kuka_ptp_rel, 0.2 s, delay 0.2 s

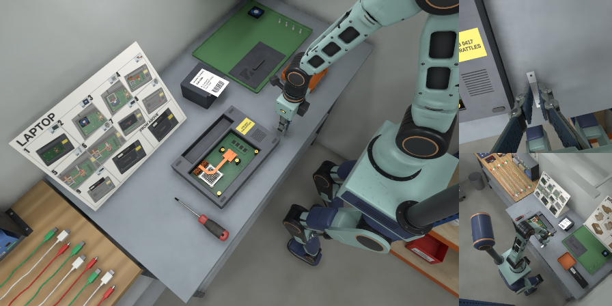R joints -7 19 0 137 -1 25 9, 352 43 24, 0 0 -100, 0 -100 0, 13. Torso joints 355. Base. Camera 179 574 884, 27 -36 -89, -79 -61 0

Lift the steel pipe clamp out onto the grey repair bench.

PTP_REL {A1 0.01, A2 -0.69, A3 0.01, A4 0.12, A5 0.01, A6 0.53, A7 -0.01}
GRIP(0.0)
